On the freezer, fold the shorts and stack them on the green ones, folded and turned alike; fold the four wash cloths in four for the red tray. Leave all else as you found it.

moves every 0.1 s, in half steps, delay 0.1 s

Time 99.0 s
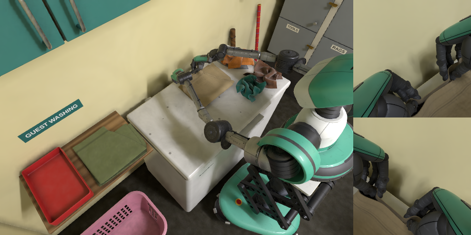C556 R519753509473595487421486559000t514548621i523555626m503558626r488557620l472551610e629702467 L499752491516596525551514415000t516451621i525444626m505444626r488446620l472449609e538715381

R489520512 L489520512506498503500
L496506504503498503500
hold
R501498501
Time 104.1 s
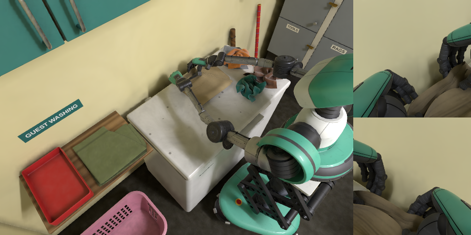C556 R515758514460592498427469561015t516533623i521562625m504564625r488562622l472564610e628706465 L495757495506592540553530421023t515473625i521435625m504435625r488434622l472432609e541718381

R490476508506502508500t500503499i500498500m500498500r500497500l500497500 L493478510509496505500
R496474504503502506500t500497501l500498500 L496472507t500501500i500497500m500497500r500497500l500498500
R503466503t499494502i500503501m500501501r500501500l500501500 L500468500501500501500t500501500
R511460499501500499500t499491503i500505501m500503501r500505500l500505500 L504460493t500502500l500498500
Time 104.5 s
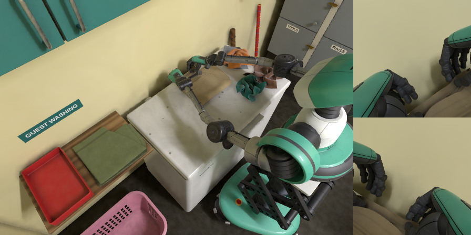C556 R514753516456590502429464561006t516539622i521559624m504561624r488559622l472561609e629704467 L493752498503590544554536424025t515473625i521434625m504434625r487433622l472431609e540718381

R518456495498498496500t499486502i500510501m500508501r500509499l500511500 L509458487496502499500t500502500i500498500m500498500r500498500l500497500
R525454493497498494500t500493501i500504500m500503500r500505500l500505500 L510454483493502499500i500498500m500498500r500498500
R531460493498498493500t500491500i500507500m500506500r500508500l500507500 L516458479493502499500t500504500i500496500m500496500r500496500l500496500
R534466493498498493500t500498500i500502500m500501500r500503500l500502500 L517468475491502498500t500502500i500498500m500498500r500498500l500498500
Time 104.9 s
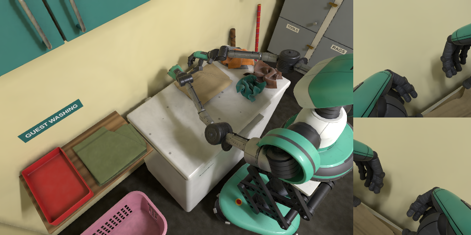C556 R518744515459591501428467561024t515528624i521566625m504567625r488566622l472569609e636700471 L495743495504591541553533422030t515475625i521431625m504431625r487430622l472428609e538719377

R536476490497498492500t500493500i500507500m500507500r500507500l500507500 L519478474491502498500t500505500i500496500m500496500r500496500l500496500
R540484488497500492500t500497500i500502500m500503500r500502500l500503500 L520484472491500498500t500502500i500498500m500498500r500499500l500498500e486508477
R545488487497500492500t500493500i500507500m500507500r500507500l500507500e545482516 L527488468491500498500t500505500i500495500m500495500r500495500l500495500e482508470
R550488483497500492500t500497500i500502500m500502500r500502500l500502500 L531490463491500498500t500502500i500498500m500498500r500498500l500498500e477508466
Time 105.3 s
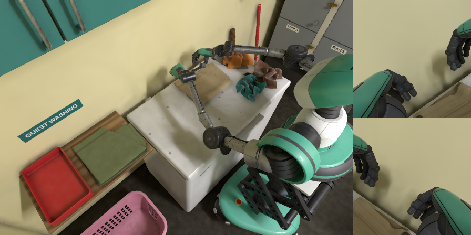C556 R526739512464593499426472561035t515522624i521572625m504572625r488572622l472575610e645697475 L500739488505593535553528420038t515479625i521427625m504427625r487427622l472424609e535722372

R557490479498500490500t500493500i500507500m500507500r500507500l500506500 L535492459491500498500t500506500i500494500m500494500r500494500l500495500e483512465
R565494476497500489500t500497500i500502500m500502500r500502500l500502500 L539492454489500498500t500502500i500499500m500499500r500499500l500499500e489516468
R570490474497500489500t500493500i500506500m500506500r500506500l500506500 L544492451489500498500t500506500i500494500m500494500r500494500l500495500e493516469
R574494472497502489500t500498500i500502500m500502499r500502500l500502500 L547494448489500498500t500502500i500499500m500499500r500498500l500498500
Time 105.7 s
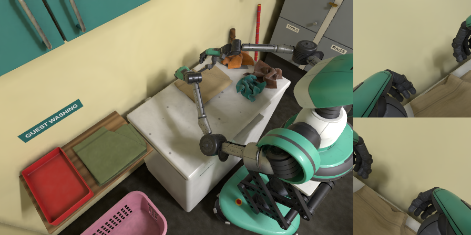C556 R539737508471596497424478562047t515516624i521577625m504578625r488578622l472580610e658694478 L507737479506596529554521419047t515484625i521422625m504422625r487422622l472420609e532725365

R578494471497502489500t500494500i500506500m500506500r500506500l500506500 L550496445489500498500t500506500i500494500m500494500r500494500l501496500
R575498471497500489500 L547498445489500498500l501497500
R549498482498500493500 L531498466
R517500494 L511498488l500497500
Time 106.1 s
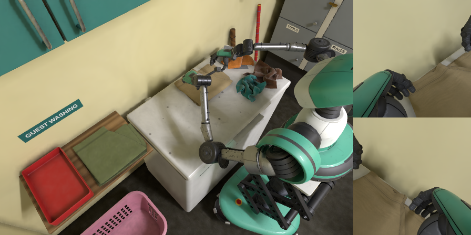C556 R555737502478597496424485563058t515510624i521583625m504584625r488584622l472587610e670693479 L517737467507597522555515418058t514489625i521417625m504417625r487416622l473415609e531728358

L500500500
hold
hold
hold
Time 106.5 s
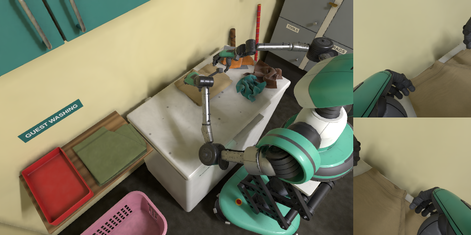C556 R556737501478598496424486563059t515510624i521584625m504584625r488584622l472587610e670693479 L518737467507597521555514417059t515490625i521416625m504416625r487416622l473413609e531728358

R501498499
R501498499
hold
hold
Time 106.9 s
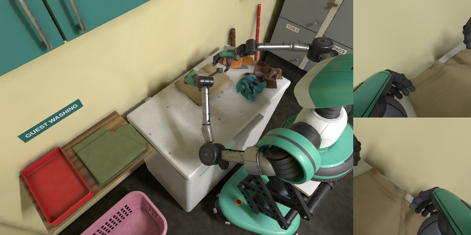C556 R556737501478598496424486563059t515510624i521584625m504584625r488584622l472587610e670693479 L518737467507597521555514417059t515490625i521416625m504416625r487416622l473413609e531728359

hold
R519518474500502492500t500499500i500501500m500501500r500501500l500501500 L526518483493498502500t500501500i500499500m500499500r500499500
R536538449499502486500t500498500i500502500m500502500r500502500 L549538466486496503500t500502500i500498500m500498500r500498500l500499500
R538546443501502487500 L555544463485498502500
R532544453501502487500r500502500l500501500 L547542469487498502500r500498500l500499500
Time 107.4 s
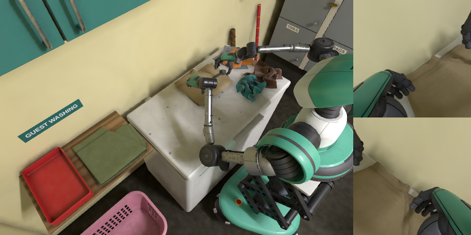C556 R561742494484599496423491564062t515508624i521585625m504585625r488586622l472588610e673694478 L524742463505599515556510418062t514491625i522415625m504415625r487414622l473412609e533732356

R522546466501502490500i500501500m500501500e506504500 L533542479490498502500m500499500
R515546478500502494500 L521544486493500502500
R507544490500500497500 L510544492
R501544496 L503546497
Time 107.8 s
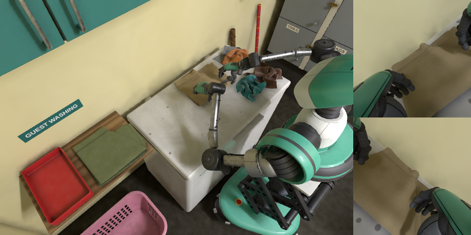C556 R566752488490599496424495565063t515508624i521586625m504586625r488587622l472589609e674696478 L531751458504599509556505417063t514492625i522414625m504414625r487413622l473411609e535736353

R501542499 L500542500
R500534500 L500534500
R500526500 L500524500e501500493
R500518500 L501518499
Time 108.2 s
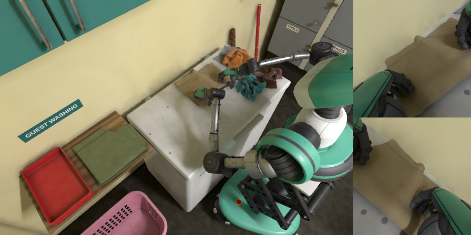C556 R566760488490599496424495564063t515508624i521586625m504586625r488587622l472589609e673699477 L531760458504600509556505417063t514492625i522414625m504414625r487413622l473411609e536737351

R501512499 L501512499
R501510499 L500510500
L500508500i499499500
hold
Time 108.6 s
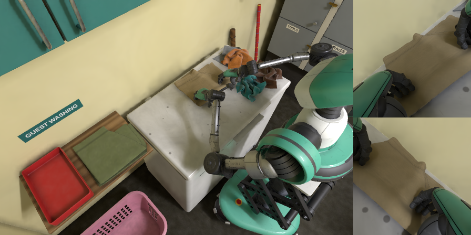C556 R566762488490599497424494564064t515508624i521586625m504586625r488587622l472589609e673700477 L531762458503599510556506417063t514492625i522414625m504414625r487413622l473411609e536737351

Lm500500501
hold
Rt500502500i500498500m500498500r500498500l501499500 Lt501499500i500502500m500502501r500502500l500502500
R501506501500500500500l501498500 L497504500500498500500t501493500i500504500m500502500r500506500l500506500
R501504501502502504500t500504500i500496500m500497500r500498500l500500499 L497504500503498503500t500499500i500502500m500502500r500502500l500502500
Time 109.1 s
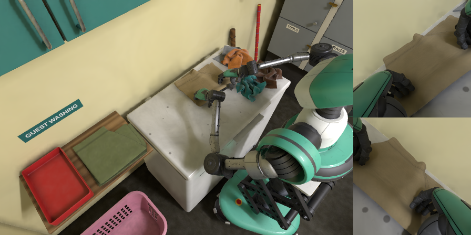C556 R566762488489599498424493564062t515509624i521585625m504586624r488586622l473586610e674700477 L531762458503599511556507418061t515490625i521415625m504415625r487415622l473414609e536738350

R501502501t501505500m500499500r500494500l499497499 Lt500499500i500502500r500505500l500503500
R501502501500500500500t501518499i500491500m500496501r500494500l499497499 Lt501487499i500509500m500505500r500506500l500504500
Rt500501500i500499500m500500501r500497500l499501499 Lt500499500i500502500m500502501r500502500l500501500
Ri500500501m500497500r500501500l500502499 Lt500492499i500506500m500504500r500504500l500502500
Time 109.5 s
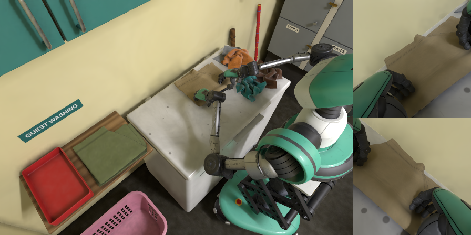C556 R566762488487599499424491564046t515520624i521580625m504584625r488581622l472582610e674700477 L531762458501599512557509418048t516482625i521420626m504418625r487419622l473418609e536738350

Ri500502500m500497500 Lt499506500i500498500m500501500r500498500l500497500
Rt500499500i500498500r500498500l500498500 Lt500502500i500501500m500503500r500501500l500501500
Rt500503500m500499500r500495500l500495500 Li500501500
Rt501514499i500494500m500497500 Lm500504500
